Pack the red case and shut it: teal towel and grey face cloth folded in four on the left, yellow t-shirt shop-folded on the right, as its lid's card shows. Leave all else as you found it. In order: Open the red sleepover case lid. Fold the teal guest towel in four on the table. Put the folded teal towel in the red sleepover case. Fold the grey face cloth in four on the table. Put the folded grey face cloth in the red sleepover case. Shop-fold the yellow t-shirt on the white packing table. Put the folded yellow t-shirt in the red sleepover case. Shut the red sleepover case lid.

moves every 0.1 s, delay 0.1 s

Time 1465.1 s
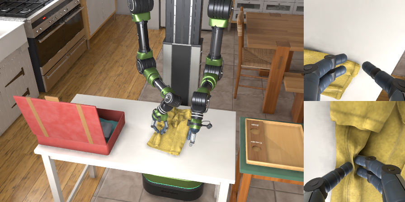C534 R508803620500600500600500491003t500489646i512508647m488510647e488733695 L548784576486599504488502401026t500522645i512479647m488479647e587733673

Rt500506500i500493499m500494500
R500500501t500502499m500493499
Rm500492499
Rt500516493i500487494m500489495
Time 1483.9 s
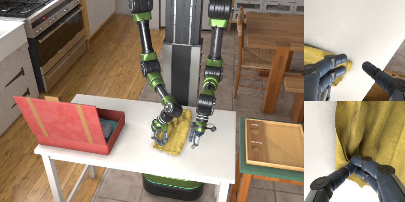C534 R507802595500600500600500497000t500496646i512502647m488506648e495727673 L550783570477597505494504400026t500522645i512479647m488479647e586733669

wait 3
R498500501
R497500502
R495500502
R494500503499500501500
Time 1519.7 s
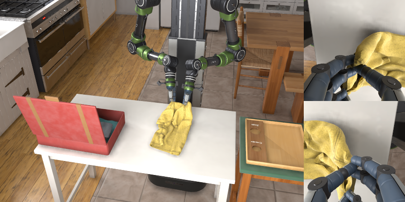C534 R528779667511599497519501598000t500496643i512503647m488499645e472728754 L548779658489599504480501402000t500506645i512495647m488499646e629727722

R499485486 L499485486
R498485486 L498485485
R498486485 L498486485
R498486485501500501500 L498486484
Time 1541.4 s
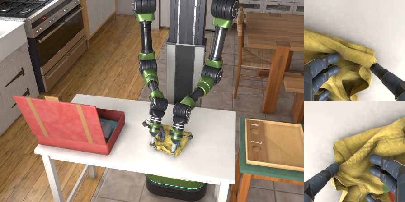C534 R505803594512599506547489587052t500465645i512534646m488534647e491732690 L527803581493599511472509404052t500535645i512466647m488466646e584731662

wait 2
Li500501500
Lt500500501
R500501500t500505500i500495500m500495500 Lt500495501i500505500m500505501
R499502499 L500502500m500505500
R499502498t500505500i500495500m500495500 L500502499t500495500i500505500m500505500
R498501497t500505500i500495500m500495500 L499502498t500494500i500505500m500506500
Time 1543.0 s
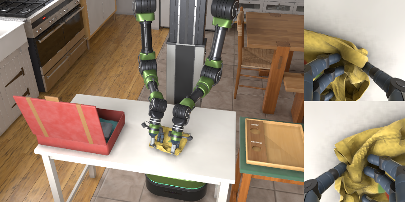C534 R504803592512599506547489587030t500480646i512531646m488522647e492732688 L526803579493599512472509404029t500519646i512468647m488478647e582731659

R498502497t500505500i500499500m500494500 L500502496t500495500i500501500
R498502497t500505500i500500501 L500503496t500495500m500506499
R498502496t500505500m500493499 L499502496t500494499i500501500m500502499
R498502496t500506500m500497499 L499503496t500494500i500501500
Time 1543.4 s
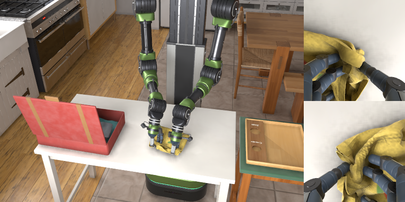C534 R503803591512599506547489587024t500485646i512533647m488520648e492732687 L526803577493599512472509404023t500513646i512467646m488480647e582730658

R498502496t500506500i500499500 L499502496t500495500i500500501
Rt500506500 Lt500495500m500502499
Rt500506500 Lt500494499i500501500m500502499
Rt500507499i500499500 Lt500494499i500501499m500502499
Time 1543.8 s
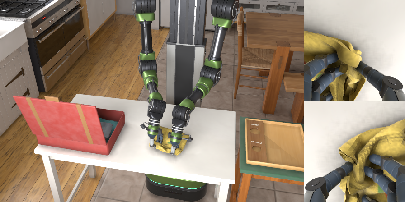C534 R503803590512599506547489587020t500490646i512534647m488521648e492732686 L526803576493599512472509404021t500509646i512465647m488478647e581730657

Rt500507499m500497499 Lt500494499m500502499
Rt500512494i500490498m500488496 Lt500494497i500506499m500507498
Rt500522486i500480495m500478491 Lt500483490i500516498m500517495
Rt500528479i500473492m500471487 L501503501t500475483i500525495m500526491
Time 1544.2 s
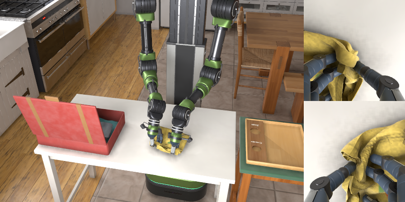C534 R503803589512599506547489587014t500496646i512534647m488522648e492732686 L526803576493599512472509404017t500504646i512464646m488476647e581730657

Rt500523483i500479494m500472488 Lt500475483i500525494m500526490
Lm500526490
R499501501t500521485 L500503501
hold
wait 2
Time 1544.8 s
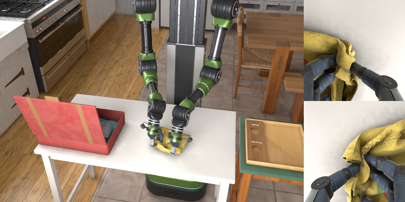C534 R503803590512599506547489587003t500502642i512523644m488520647e492732686 L526803576493599512472509404006t500498642i512471645m488478646e581730657

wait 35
R500500501 L501501501
R500497502 L501498502499500501500
R501493503499500500500 L502494503
R501489504 L502490504498500501500
R502485505498499499500 L503486505497500501500i500520494
R503482506498499499500 L503482507497499502500
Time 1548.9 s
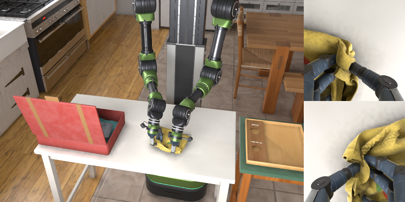C534 R503802590512599506547489587002t500502642i512523644m488520647e491732687 L526802576492599511472509404005t500498642i512473645m488479646e582730659

R503479507497499499500 L504479508
R504478507497499500500 L504478509498499502500
R504478507497499500500 L504478510498499502500
R504479508 L504479510498498501500
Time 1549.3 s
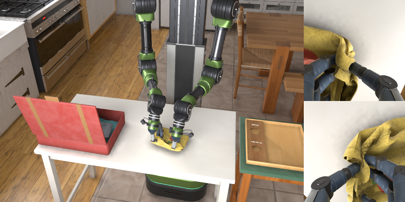C534 R504796592513599503547491588002t500502642i512523644m488520647e491733691 L527796578490599509472506404005t500498642i512473645m488479646e585732662

R503479509498498500500 L504479510498498501500
R503479510498498500500 L505479511498498501500
R503479510498498500500 L505479512498498501500
R504480511498499499500 L506480513499498501500
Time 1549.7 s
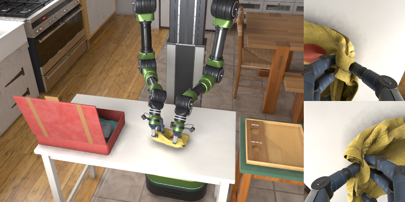C534 R505790594513599501545493589002t500502642i512523644m488520647e491733694 L528790581488599506474503403005t500498642i512473645m488479646e587733667

R504480510497498499500 L506480513499498501500
R504481511 L506481513499497501500
R504481511498498500500 L505481513
R504481511498498500500 L505481513499497501500
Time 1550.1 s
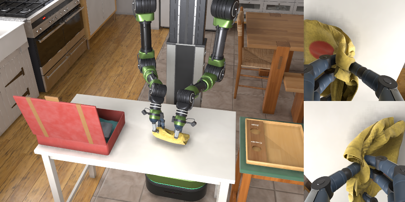C534 R506783597514599498543496590002t500502642i512523644m488520647e490734699 L530783585487599504477501403005t500498642i512473645m488479646e590733672

R504481512498498500500 L505481514498498501500
R504481512498498500500 L505481514498497501500
R504481512498498500500 L505481514
R504481512498498500500 L506481514499497501500m500527489
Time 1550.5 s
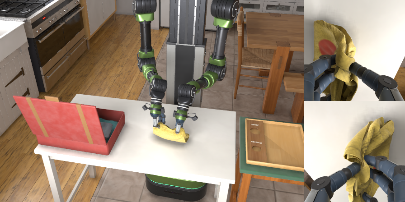C534 R507778600514599497542497591002t500502642i512523644m488520647e489734702 L531778588486599503479500402005t500498642i512473645m488479646e592734674

R504481513498498500500 L505481514
R505481513498498500500 L505481515499497501500
R505481513498498500500 L505482515
R505482513498498500500 L506482515499497501500
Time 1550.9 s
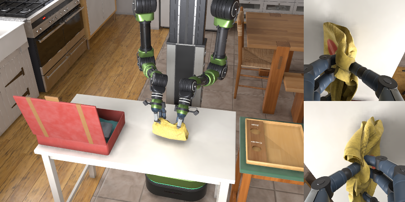C534 R508772603514599495540499592002t500502642i512523644m488520647e489734705 L533773593485599501481498402005t500498642i512473645m488479646e594734678

R505482513498498500500 L506482515499498501500
R504483513498498500500 L505483515499497501500
R504484512498498500500 L504484514
R504487511 L504487513499498500500
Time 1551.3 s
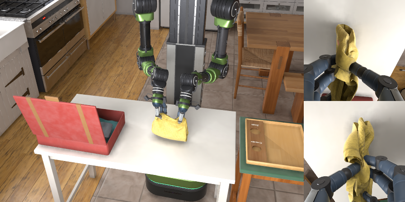C534 R510766607514599493538502593002t500502642i512523644m488520647e488734709 L534767597484599499484497401005t500498642i512473645m488479646e597734682

R503489509 L503489510499498500500
R503492507499499500500 L503492508
hold
R501497503 L501497503
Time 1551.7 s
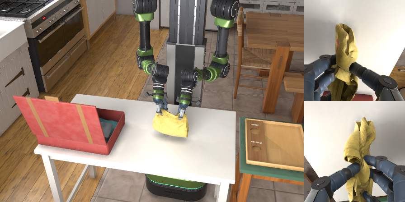C534 R511763610514599492537503593002t500502642i512523644m488520647e487734710 L535764600484599498486496401005t500498642i512473645m488479646e599734683

hold
hold
hold
hold
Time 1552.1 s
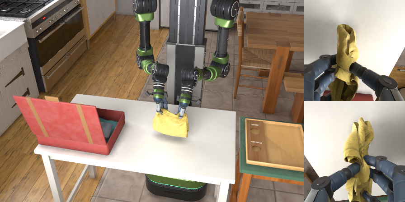C534 R511763610514599491536503593002t500502642i512522644m488520647e487734711 L535763600484599498486496401005t500498642i512473645m488479646e599734683

hold
hold
hold
hold
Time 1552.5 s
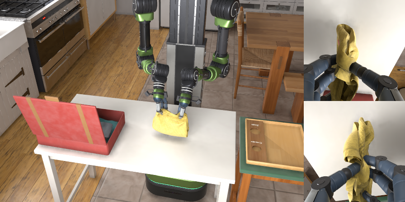C534 R511763610514599491536503593002t500502642i512522644m488520647e487734711 L535763600484599498486496401005t500498642i512473645m488479646e599734683

hold
hold
hold
hold
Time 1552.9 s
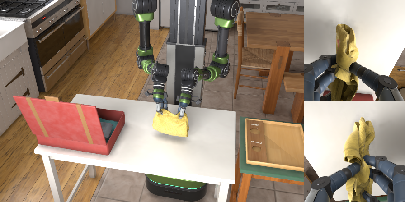C534 R511763610514599492536503593002t500502642i512522644m488520647e487734711 L535763600484599498486496401005t500498642i512473645m488479646e599734683

hold
hold
hold
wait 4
B499498500
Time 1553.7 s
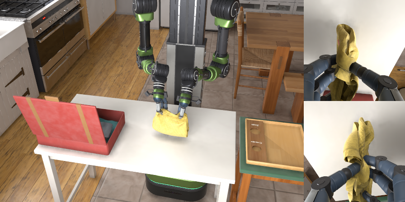C534 R511763610514599491536503593002t500502642i512522644m488520647e487734711 L535763600484599498486496401005t500498642i512473645m488479646e599734683

B495493500
B488484500
B480474500
B474465500
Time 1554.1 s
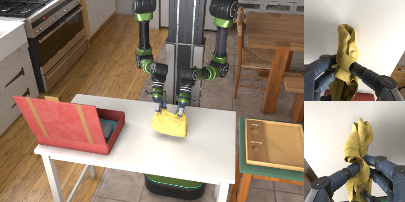C534 R508763613514599492536503593002t500502642i512522644m488520647e485734713 L533764603483599499486496401005t500498642i512473645m488479646e597734686

B469457500
B464451500
B461447499
B459445499
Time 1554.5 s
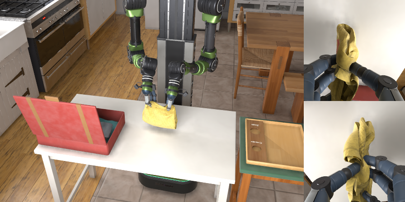C534 R493763631514599491536503593002t500502642i512522644m488520647e472734730 L518763622484599498486496401005t500498642i512473645m488479646e584734702

B458443500
B458443500
B460446500
B463450499
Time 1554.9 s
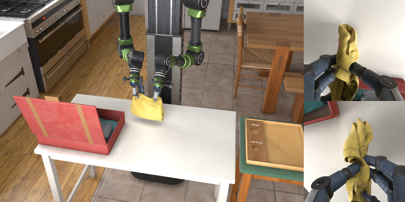C534 R475763653514599491536503593002t500502642i512522644m488520647e454734751 L499763644484599498486496401005t500498642i512473645m488479646e565734724

B467455500
B472461500
B478470500
B484479500
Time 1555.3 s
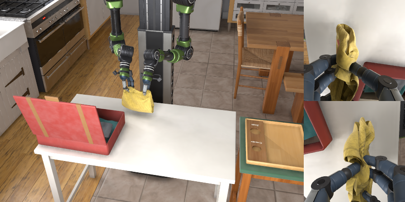C534 R460763671514599491536503593002t500502642i512522644m488520647e439734769 L485763661484599498486496401005t500498642i512473645m488479646e550734741

B491488500
B497493500
B500490500
B500481500
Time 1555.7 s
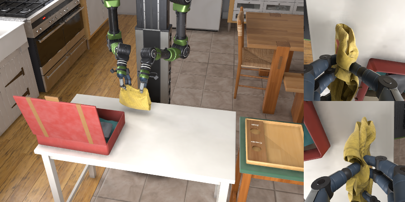C534 R457763675514599491536503593002t500502642i512522644m488520647e434734775 L481763665484599498486496401005t500498642i512473645m488479646e545734748

B500468500
L495498504 B500457500
B500448500
B500442500
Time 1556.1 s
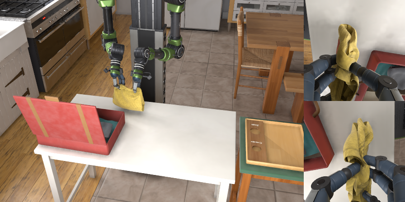C534 R444763678514599492536503593002t500502642i512522644m488520647e422734778 L468763668483599498486496401005t500498642i512473645m488479646e534734750

B500436500
B500433501
B500432501
B500433500
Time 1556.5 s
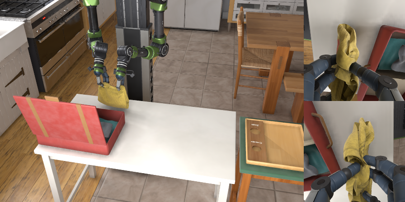C534 R418763684514599492536503593002t500502642i512522644m488520647e398734784 L443763674484599498486496401005t500498642i512473645m488479646e509734756

B500434500
B500439500
B500445500
B500454500
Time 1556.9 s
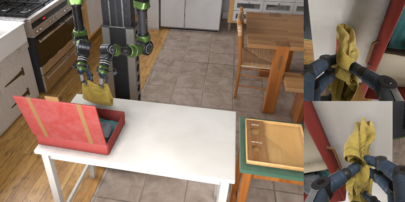C534 R392763691514599491536503593002t500502642i512522644m488520647e372734790 L417763681484599498486496401005t500498642i512473645m488479646e484734763

B500463500
B500474500
B500485500
hold
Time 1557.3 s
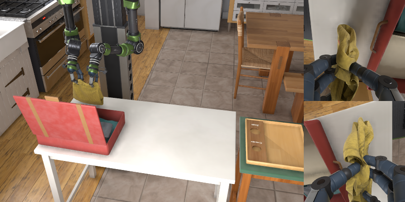C534 R379763694514599491536503593002t500502642i512522644m488520647e356734794 L403763684484599498486496401005t500498642i512473645m488479646e468734767

hold
hold
hold
hold
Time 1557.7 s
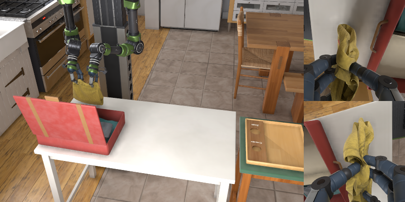C534 R379763694514599492536503593002t500502642i512522644m488520647e355734794 L404763684484599498486496401005t500498642i512473645m488479646e467734767

hold
hold
hold
hold
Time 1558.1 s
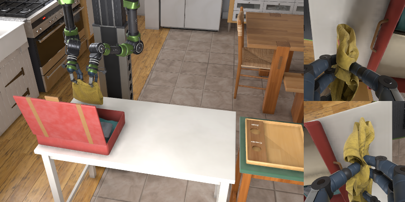C534 R378763694514599491536503593002t500502642i512522644m488520647e355734795 L403763684484599498486496401005t500498642i512473645m488479646e467734767

hold
hold
hold
hold
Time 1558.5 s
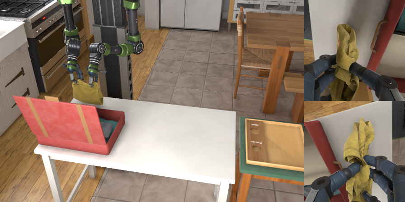C534 R379763694514599491536503593002t500502642i512522644m488520647e355734795 L403763684484599498486496401005t500498642i512473645m488479646e467734767

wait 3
R500497501 L500497501
R500494501 L500494501
R500490501 L500490501
R500486500499501500500 L500486500
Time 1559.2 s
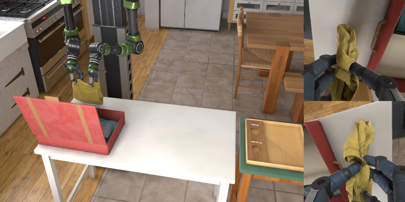C534 R379762694514599491536503593002t500502642i512522644m488520647e355734794 L403763684484599498486496401005t500498642i512473645m488479646e467734767

R500482499 L500481499
R499479498 L499478497499500500500
R499476496499501500500 L499476496
R498475495 L498475495
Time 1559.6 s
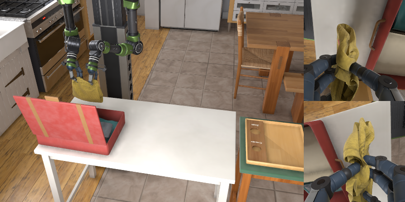C534 R379758694514599491537503593002t500502642i512522644m488520647e356734793 L403758684484599498486496401005t500498642i512473645m488479646e465734765

R498475494 L498474494
R497475493 L497474493
R497476491499500501500 L497475491499500501500
R496477489499500501500 L496477489
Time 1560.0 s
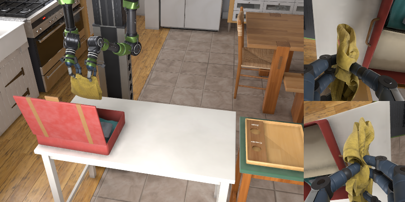C534 R378750691514598490538504593002t500502642i512522644m488520647e357734787 L402750682484599498486495401005t500498642i512473645m488479646e461734760

R496478486 L496479486
R495480484 L495480484
R495482482499500500500 L495482482500499501500
R494484481499499500500 L494484481
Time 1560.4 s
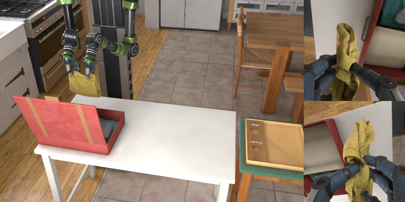C534 R377744687513598489537505593002t500502642i512522644m488520647e358733782 L401744678483598497486495401005t500498642i512473645m488479646e458733756

R494486480 L494486480499498501500
R494488479499499501500 L494488479499499501500
R493491478 L493491478499499501500
R493494477498500501500 L493494477499499501500
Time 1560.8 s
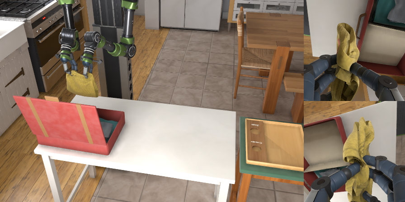C534 R375740681514598489537506593002t500502642i512522644m488520647e360733775 L399740672482598496488494401005t500498642i512473645m488479646e454732750

R493496476 L493496476499499502500
R492497476498499500500 L493497476
R492498476 L493498476499498502500
R492498477498499500500 L493498476
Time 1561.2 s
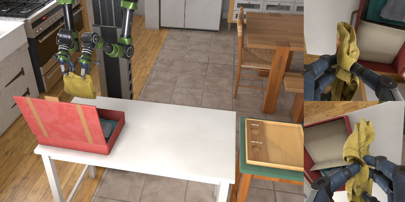C534 R372738673513598487536507593002t500502642i512522644m488520647e360731767 L397738663480598496488494401005t500498642i512474645m488479646e450731743

R493498476 L493499476
R493498476 L493498476499499501500
R493498476 L493499476
R494500476499499501500 L494499476
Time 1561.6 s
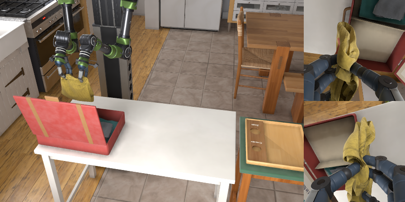C534 R370738665513598486536508593002t500502642i512522644m488520647e360729762 L395738656480598495490493401005t500498642i512474645m488479646e447729738

R493501476 L494501476
R493502476 L494502476
R493504477 L494504477
R494506478 L494505477
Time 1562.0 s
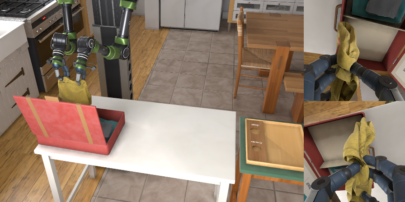C534 R368738658513598486535509593002t500502642i512522644m488520647e360728757 L393738649479598495490493401005t500498642i512474645m488479646e446727734

R495507480 L495506480
R496507483 L496506483
R497505487 L497506487
R498503491 L498504491
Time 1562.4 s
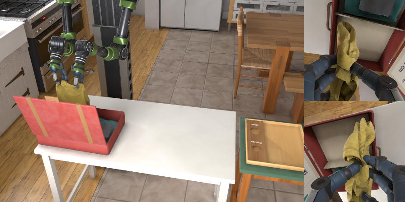C534 R366741652512598486535509593002t500502642i512522644m488520647e360726753 L391740642479598495490493401005t500498642i512474645m488479646e444725729

R498502495 L498502495
hold
L500500500
hold
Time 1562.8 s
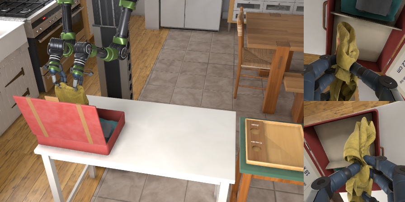C534 R366742649512598486535509593002t500502642i512522644m488520647e359726751 L390742639479598495490493401005t500498642i512474645m488479646e443725728

hold
hold
hold
hold
hold
hold
hold
L500499501
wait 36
R501501501 L500502501
R501507501e500507498 L500508501e499508499
R501517501e500516498 L500517501e500517499
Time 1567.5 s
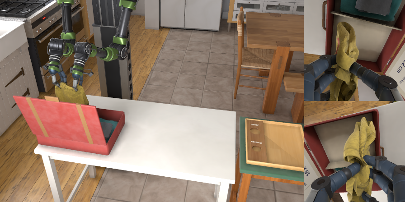C534 R366742649512598486535509593002t500502642i512522644m488520647e359726751 L390742639479598495490492401004t500498642i512474645m488479646e443725728

R500527501e500525499 L501526501e500525499
R500533501e500529500 L500532501e500529500
R500533501e499530500 L500533501e500530500
R500532501e500530500 L500532501e500530500
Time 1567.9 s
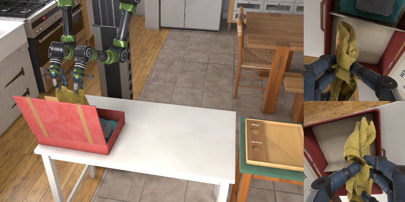C534 R366748649512598486535509593002t500502642i512522644m488520647e359732752 L390748639479598495490493401004t500498642i512474645m488479646e443731728

R500530501e500529499 L500530501e500530499
R500529501e500529498 L501529501e500529499
R500528501e500529498 L501528501e500529499
R500525501e500528497 L501525501e499528498
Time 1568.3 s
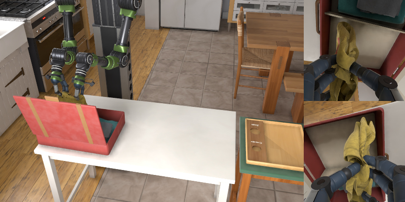C534 R366758649512598486535509593002t500502642i512522644m488520647e359741752 L390758639479598495490492401004t500498642i512474645m488479646e443740728

R500518501e500524496 L500518501e498524497
L500510501
hold
hold
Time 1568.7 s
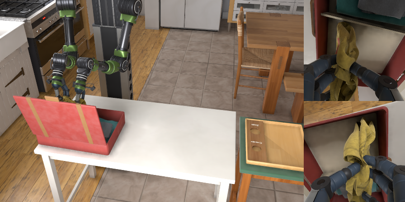C534 R366765649512598486535509593002t500502642i512522644m488520647e359749752 L390765639479598495490492401004t500498642i512474645m488479646e443748728

hold
hold
hold
hold
R500502501 L500501501
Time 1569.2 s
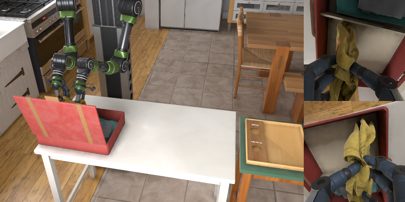C534 R366765649512598486535509593002t500502642i512522644m488520647e359749751 L390765639479598495490492401004t500498642i512474645m488479646e443748728

R500504501 L500503501
R500507501 L500507501
R500509500 L500510500
R500513500501501500500 L500513499
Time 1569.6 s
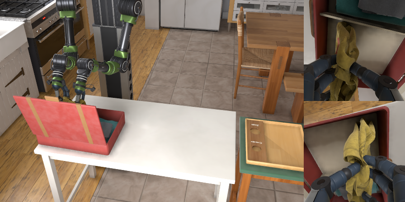C534 R366767649512598486535509593002t500502642i512522644m488520647e359749752 L390767639479598495490493401004t500498642i512474645m488479646e443748728

R500515498 L500515498
R500517497 L500517497
R499518495 L499517496
R498517493500500500500 L498517494500500500500
